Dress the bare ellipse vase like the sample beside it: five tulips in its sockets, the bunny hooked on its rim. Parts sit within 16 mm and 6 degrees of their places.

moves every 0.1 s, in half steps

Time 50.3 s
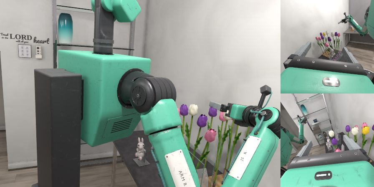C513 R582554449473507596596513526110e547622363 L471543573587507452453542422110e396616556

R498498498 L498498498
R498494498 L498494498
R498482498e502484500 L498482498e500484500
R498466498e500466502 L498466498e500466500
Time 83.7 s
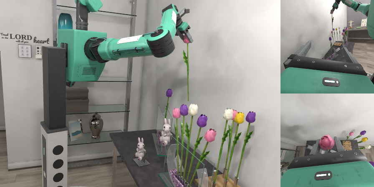C513 R569494586565567537552497415047e520501484 L427519720581507442445542428110e350592712

R400500538503462497500
R402514538502460498500
R414536541502460500500
R430560540502462498500
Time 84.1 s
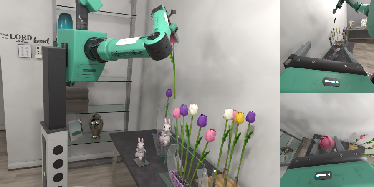C513 R549497594553565555574496433047e517504481 L427519720581507442445542428110e350592712

R456580536502462498500
R480594528502460498500
R501602523504460499500
R517604518504462499500
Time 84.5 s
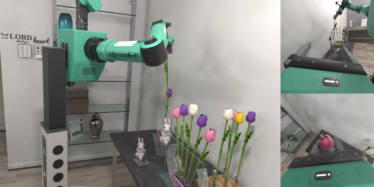C513 R544516601536563569590495457047e512511475 L427519720581507442445542428110e350592712

R526602514502462498500
R530604511502462498500
R530604511502464498500
R529604510502464498500
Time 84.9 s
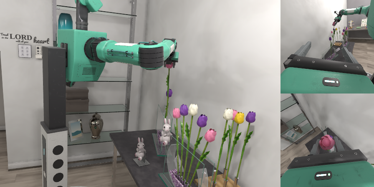C513 R550538604515561577599496484047e511514474 L427519720581508442445542428110e350592712

R528606512502464498500
R526606514502464498500e538496533 Le500500500
R523606515502464498500
R519602516503468497500
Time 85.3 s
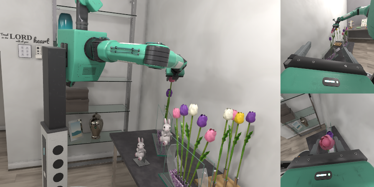C513 R556560608495560580599496510047e518514480 L427519720581508442445542428110e350592712

R508600518502476498500
R502590521502486498500
R498578520500494498500
R496564518
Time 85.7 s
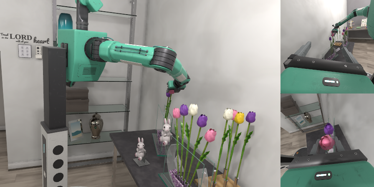C513 R558580612485558580597495522047e525518489 L427519720581508442445542428110e350592712

R495548513
R496534507e514506519
R497516503
hold
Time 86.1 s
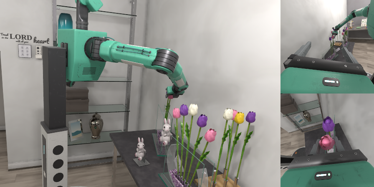C513 R557588614485558580597495522047e528520493 L427519720581508442445542428110e350592711

hold
hold
R498514500
R498532502502500500500
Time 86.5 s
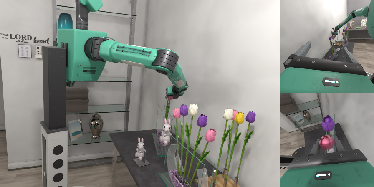C513 R557591615485559580597495522047e528520493 L427519720581507442445542428110e350592711

R497540503
R498538502504500499500
R498534500
R498526500
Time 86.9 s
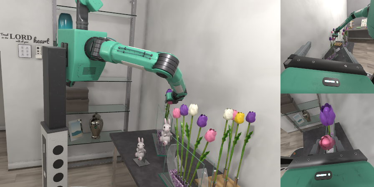C513 R557599615485557581597494522047e529525495 L427519720581508442445542428110e350592711

R498512502
hold
hold
R498500500500500500526
hold
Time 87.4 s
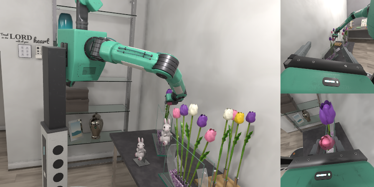C513 R557600615485556581597495522049e529525495 L427519720581507442445542428110e350592711

hold
hold
hold
hold
R501482478
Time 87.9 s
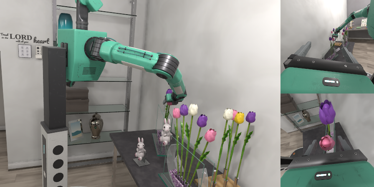C513 R557600615485556581597495522073e529526496 L427519720581507442445542428110e350592711

R506468454
R512454435500502500500
R516448424500506500500
R532448417498514500500
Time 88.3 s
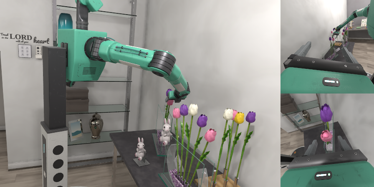C513 R560592603487557581598494520073e522521486 L427519720581507442445542428110e350592711

R548456416496522501500
R560462421494530501500
R565464424492534500500
R562468427491534502500
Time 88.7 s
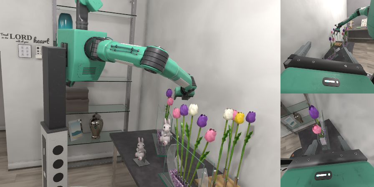C513 R573583587503560580600495500073e513518476 L427519720581507442445542428110e350592711

R560470429493536503500
R559472435493536503500
R558474437493536503500
R558478439493536503500
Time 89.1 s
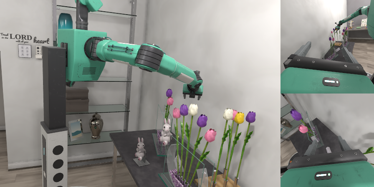C513 R586578573522565573597497474073e508516472 L427519720581507442445542428110e350592711

R556480438493536503500
R556482438493534505500
R558484439493534505500
R562486440493536505500
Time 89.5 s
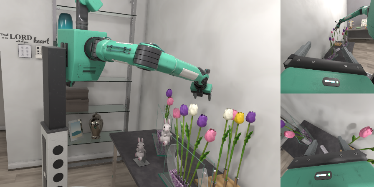C513 R600574560537569562587498451073e506515470 L427519720581508442445542428110e350592711

R564490438495536505500
R570496439495536505500
R574504440495536505500
R580510443495534505500
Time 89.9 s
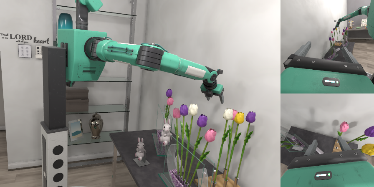C513 R615574547549573548571499430073e510516473 L427519720581508442445542428110e350592711

R583518448497532505500
R577530463497528505500e552504546 Le502500502
R566538479497522503500e551502548
R549534498498514502500
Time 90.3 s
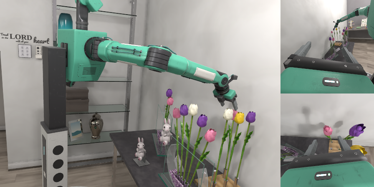C513 R633580539554576536555500417073e519517482 L427519720581508442445542428110e350592712

R529534506
R513518507
hold
R496496501
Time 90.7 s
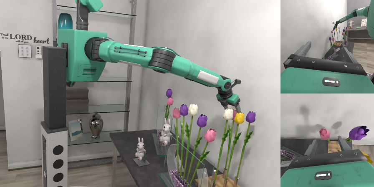C513 R637585540554577534553500415073e523518486 L427519720581508442445542428110e350592712

hold
hold
hold
R497498503
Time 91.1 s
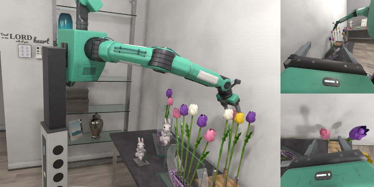C513 R637585540555576534553500415073e523518487 L427519720581508442445542428110e350592712

R497496503
hold
R496496501
hold
hold
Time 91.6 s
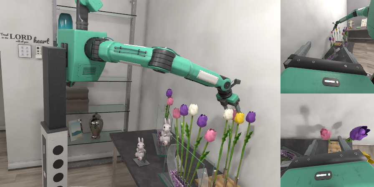C513 R637585541555576534553500415073e523518487 L427519720581508442445542428110e350592712

R510516508
R523534517
R532546521
R532546521
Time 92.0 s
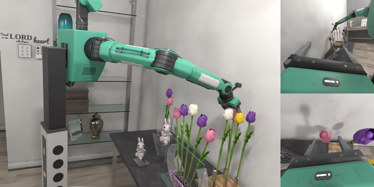C513 R641591544554576535553500415073e528521493 L427519720581508442445542428110e350592712

R527540518
R516526512
R507510506
R500500502
